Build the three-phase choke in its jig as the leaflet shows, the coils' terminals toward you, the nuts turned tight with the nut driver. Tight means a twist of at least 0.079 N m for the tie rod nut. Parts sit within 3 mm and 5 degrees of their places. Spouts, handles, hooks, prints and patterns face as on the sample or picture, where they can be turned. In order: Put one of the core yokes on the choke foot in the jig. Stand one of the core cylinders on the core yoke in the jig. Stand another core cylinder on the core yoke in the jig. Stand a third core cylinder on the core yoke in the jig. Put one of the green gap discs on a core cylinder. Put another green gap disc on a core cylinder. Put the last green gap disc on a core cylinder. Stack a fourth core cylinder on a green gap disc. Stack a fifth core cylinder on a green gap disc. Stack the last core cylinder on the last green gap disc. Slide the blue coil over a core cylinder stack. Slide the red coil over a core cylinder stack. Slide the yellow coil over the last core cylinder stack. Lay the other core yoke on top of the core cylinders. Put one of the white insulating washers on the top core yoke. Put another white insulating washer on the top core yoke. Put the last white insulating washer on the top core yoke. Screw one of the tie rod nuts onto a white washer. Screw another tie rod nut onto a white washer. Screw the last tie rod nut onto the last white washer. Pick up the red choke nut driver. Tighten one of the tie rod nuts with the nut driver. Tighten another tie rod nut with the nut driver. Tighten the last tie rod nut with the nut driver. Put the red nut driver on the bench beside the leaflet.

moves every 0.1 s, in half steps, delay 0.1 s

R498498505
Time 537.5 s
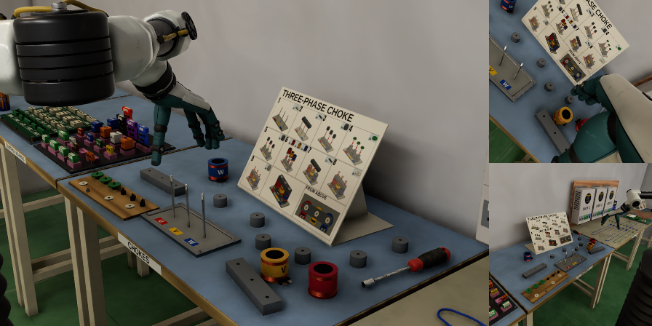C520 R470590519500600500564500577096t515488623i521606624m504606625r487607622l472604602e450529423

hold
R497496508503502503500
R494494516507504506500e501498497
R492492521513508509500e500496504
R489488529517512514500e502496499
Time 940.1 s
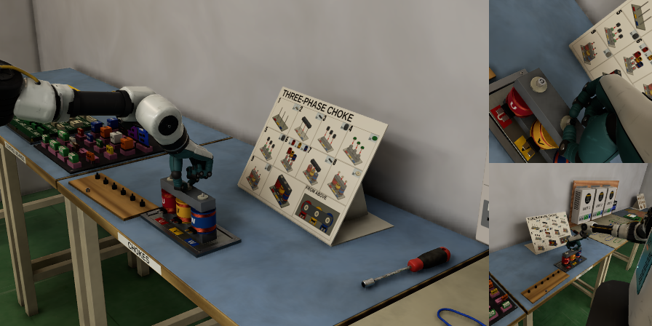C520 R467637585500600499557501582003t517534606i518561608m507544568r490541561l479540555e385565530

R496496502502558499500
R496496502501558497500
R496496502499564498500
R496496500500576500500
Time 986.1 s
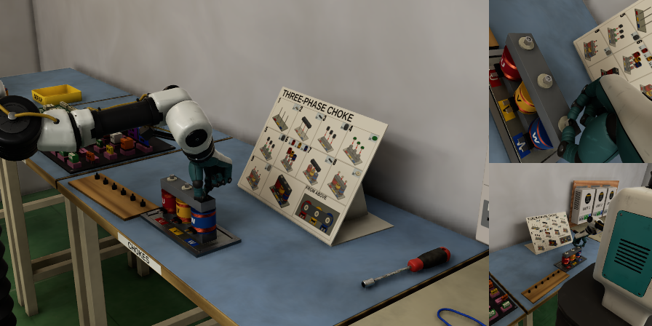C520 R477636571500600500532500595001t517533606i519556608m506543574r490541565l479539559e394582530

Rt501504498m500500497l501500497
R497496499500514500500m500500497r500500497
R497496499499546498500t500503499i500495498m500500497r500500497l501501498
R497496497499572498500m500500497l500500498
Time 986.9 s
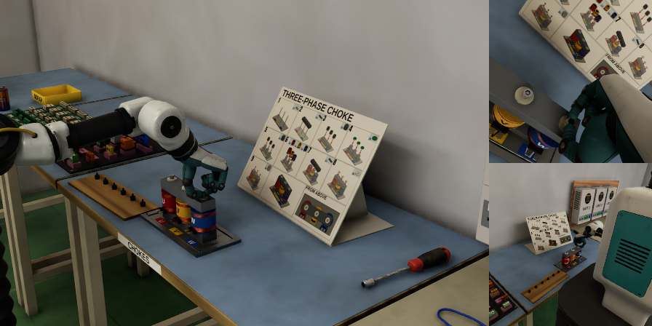C520 R476636571499600500584500555000t517535606i519555608m506544566r490540559l479540553e384588525

R495496498497598499500
R495496498497604499500m500501498r500501499l500501499
R495496498500606500500l500501499
R493496499500610500500
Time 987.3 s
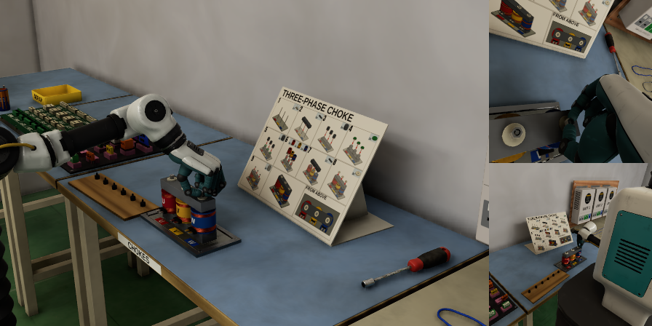C520 R476636570499600500599501488000t517535606i519555608m506544563r490542557l478541552e378597537

R494496501497610499500r499501499
R494496501497608499500
R495496502498608501500t501504498i501495497
R495496502498610501500i501496498
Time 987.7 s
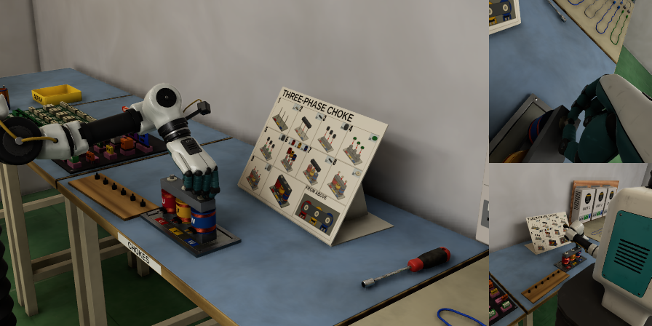C520 R475636570500600501561501421000t517535606i519555608m506545563r489543556l478541551e383598559

R495496502498606501500t500502499i500498499m500500501
R495494502497592499500m500500502r500500502l501500501
R495494502499578498500t500503499i500497498
R496496502500568500500
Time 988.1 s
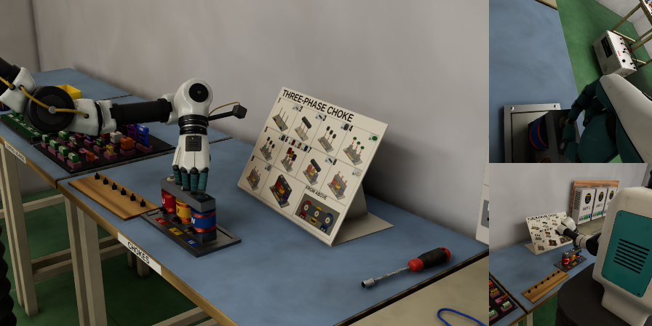C520 R475636571500600500488500401000t517535606i519555608m506544564r490542557l478541552e399582577

R496496502500546500500t501502499m500500501l500499501
Ri501497499
Rm500500502r500499501l500499501
hold
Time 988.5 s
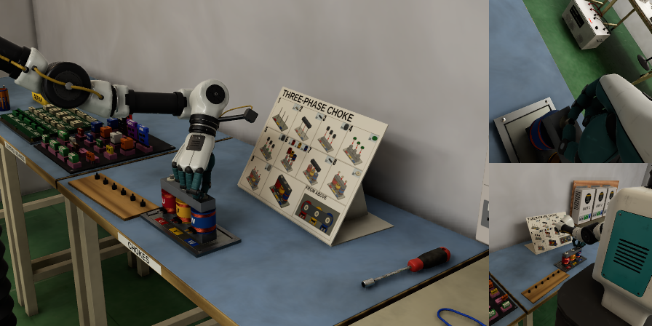C520 R475636571500600500468500405000t517535606i519555608m506544565r490542558l478541553e404575581

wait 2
Rt500501499i500498499
Rt500501500i500499500
Rt500498500i500502500
Rt500496500i500503500
Rt500497500
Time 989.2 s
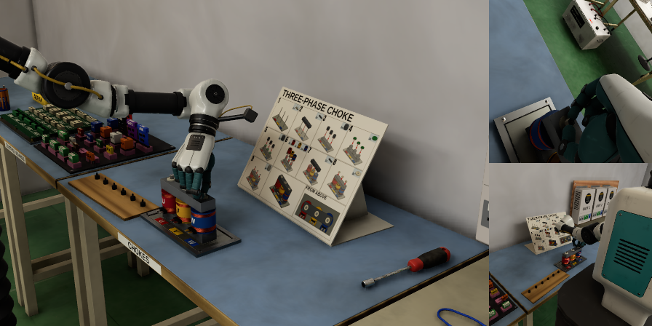C520 R475636571500600500469500405002t517533606i519557608m506544567r490541559l478540553e404575581

Rt500499500i500503500
R497496499500490500500t500502500i499503500m500499503r500500502l500500502
R497496497500466500500m500499504r500499504
R495496498500442500500m500500505r500499505
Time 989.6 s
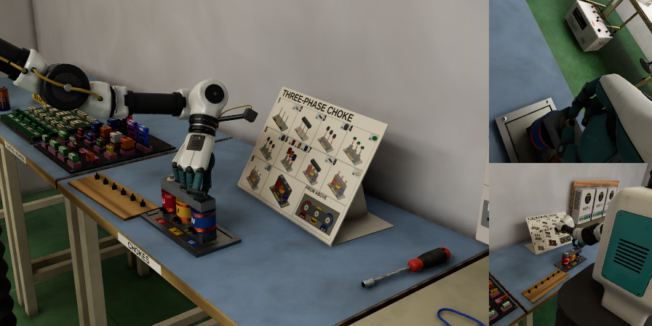C520 R475636571500600500474500403005t517532606i519560608m506544568r490541560l478540554e404575580

R495496498500430500500m500500504r500499504l501500502
R498496496500414500500
R500498496500400500500l500500502
R501496497500394500500
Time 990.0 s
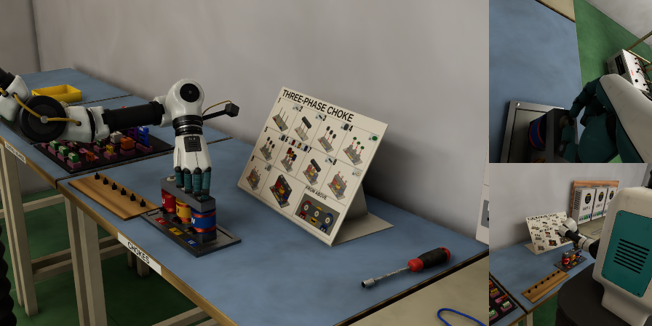C520 R475636570499600500529500404004t517533606i518561608m506543573r490540565l478540557e392590572

R501496497502392499500l500500501
R502496499502390499500
R503496501502392499500
R503496503502390499500l501499501
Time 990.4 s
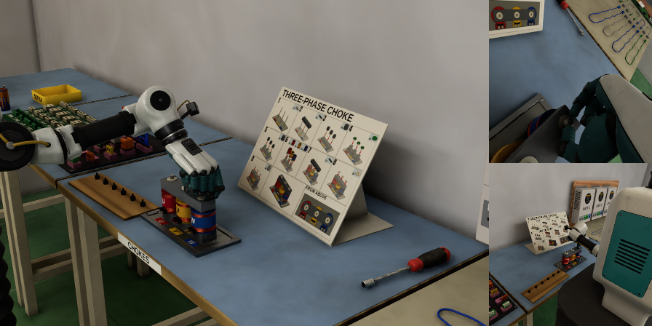C520 R475636570499600500588500453004t517533606i518561608m506543573r490540565l478540558e380599553

R503496503502392499500
R502496504502396499500
R502496504503400501500r500500501l500500501
R502496504503406501500m500500501
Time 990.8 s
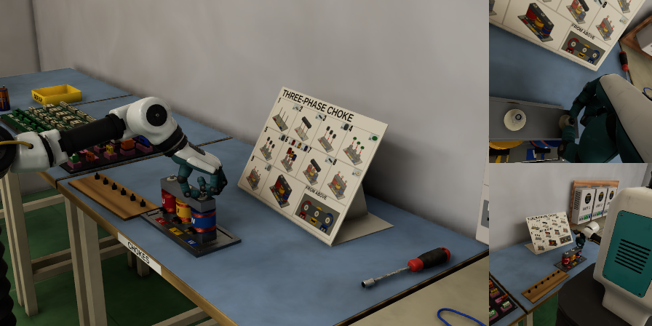C520 R476636570500600499596500527004t517533606i518561608m506543573r490540565l479539559e379595532

R502496504503414501500
R502496504503416501500
R502496504501418502500i500499499
R502496504501418502500
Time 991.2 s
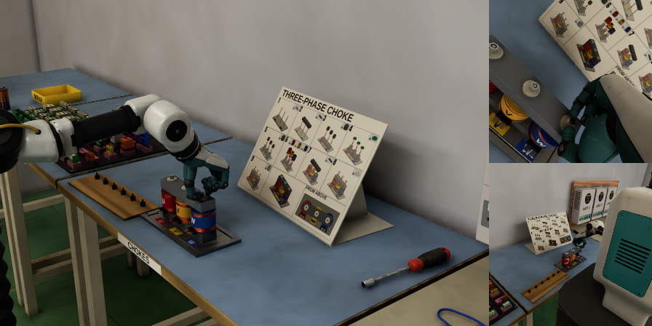C520 R476636571500600499562501579004t517533606i518561608m506543574r490540566l478539559e386586525

R500496504503440501500
R497494503502472499500i500499500
hold
R496496500500500500500
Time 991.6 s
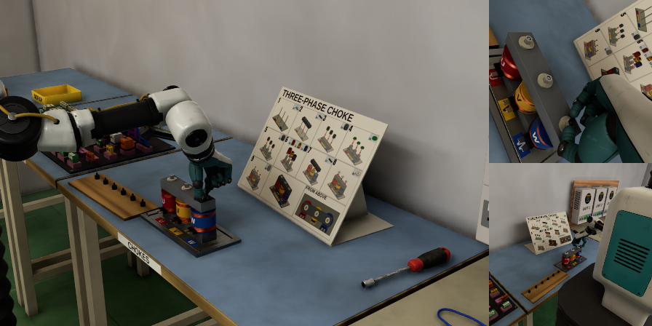C520 R477636571500600500532500595004t517533606i518561608m506543574r490540566l478539559e394582529

hold
R498496501t500502500i500498500
Rt500504500i501495500
Rt500504500
Rt500499500i501495500
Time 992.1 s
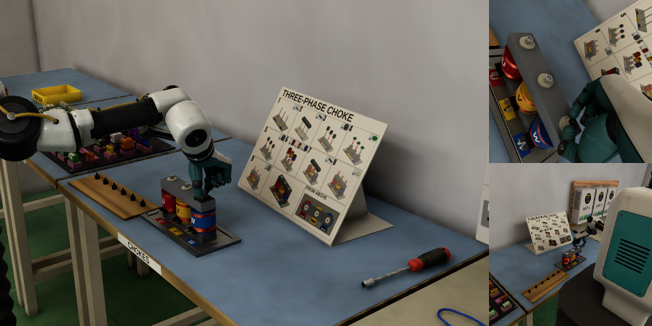C520 R477636571500600500532500595001t518535607i519557608m506543574r490540566l478539559e394582530

Rt500499499i500499499
Rt500502498i500497498m500500499r500500499l501500499
Rt501506497i501496497m500500497r500500497l501500497
Rt501506497i501495497
Rt501506497i501494497m500500497r500500497l501500497
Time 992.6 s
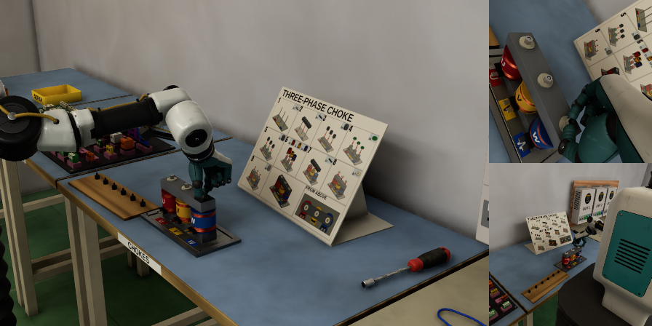C520 R477636571500600500532500595000t518535606i519556608m507543572r490540564l479539557e394582530

R497496499500524500500t501506498m500500497r500500497
R497496499500556500500m500500497l500500498
R497496497499576498500m500500497r500500497l500500498
R497496497499584498500m500500497l500500498
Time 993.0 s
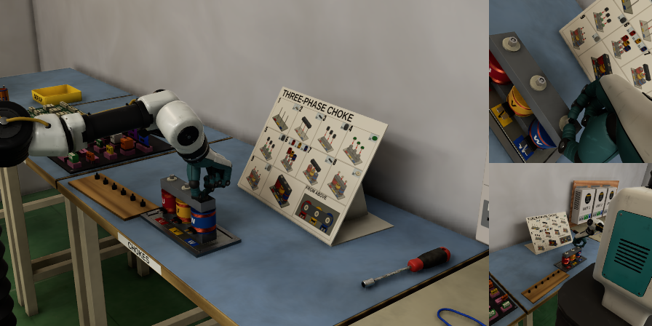C520 R477636571499600500555501584000t518536606i519555607m507543568r490540561l479539555e391583526

R495496498500584500500m500500497r500501497l500501498
R497496499500588500500
R496496500500594500500m500501497r500501498l500501498
R495496498499598498500
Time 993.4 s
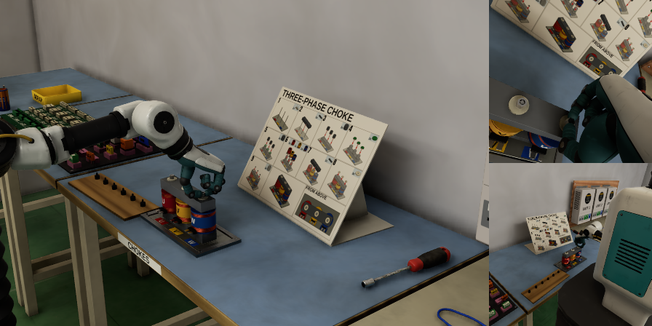C520 R476636570499600500593501536000t518536606i519556608m507544565r490540558l478540552e382591527

R495496498497606499500
R496496500498610501500m500501499r500502499l500501499
R496496500498610501500
R494496501497608499500
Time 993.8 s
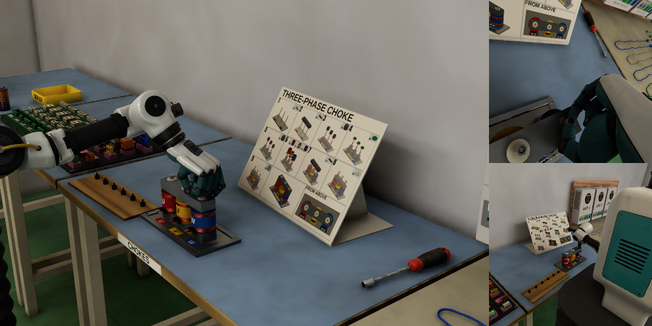C520 R475636570499600501593501463000t518536606i519556608m507545563r490542556l478541551e378599544

R494496501497610499500
R494496501498610501500
R495496502498608501500
R495496502498602501500
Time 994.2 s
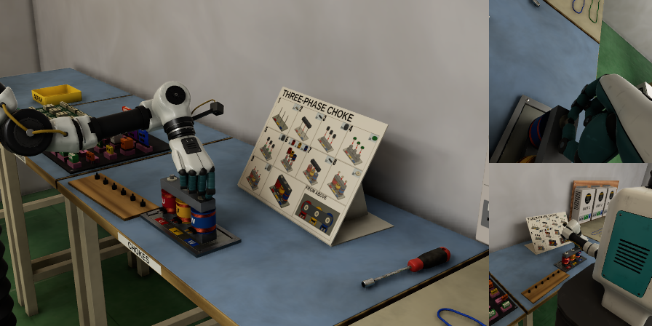C520 R475637570500600501539501408000t518535606i519555608m507545562r490542556l478542550e386595565

R496496502500586500500
R496496502500574500500
R496494502500564500500
R496494500500538500500
